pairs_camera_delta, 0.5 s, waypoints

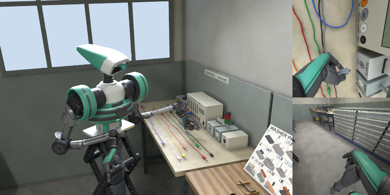R -150 403 1275, 47 87 -16, -70 25 -67, 72, tips 15 -12 123, 15 106 124, 6 43 74, -10 40 66, -22 39 60. L 385 227 1833, 77 43 -47, 5 -77 -63, 6, tips 13 -31 125, 15 -59 127, 7 -45 64, -10 -43 56, -22 -41 51. Base. Camera 850, -5 -95 -30

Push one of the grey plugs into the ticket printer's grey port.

R: position x=+0 y=+0 z=+0 grip=-1 thumb thumb_x=+0 thumb_y=+0 thumb_z=+0 index index_x=+0 index_y=+0 index_z=+0 middle middle_x=+0 middle_y=+0 middle_z=+0 ring ring_x=+0 ring_y=+0 ring_z=+0 little little_x=+0 little_y=+0 little_z=+0 | L: position x=-18 y=+1 z=-4 rotation rx=+20.7 ry=+0.9 rz=+2.5 grip=-6 thumb thumb_x=+3 thumb_y=-14 thumb_z=-4 index index_x=+2 index_y=+14 index_z=-4 middle middle_x=+0 middle_y=+0 middle_z=+0 ring ring_x=+0 ring_y=+0 ring_z=+0 little little_x=+0 little_y=+0 little_z=+0 | base forward=+0 left=+0 turn_left=+0.0
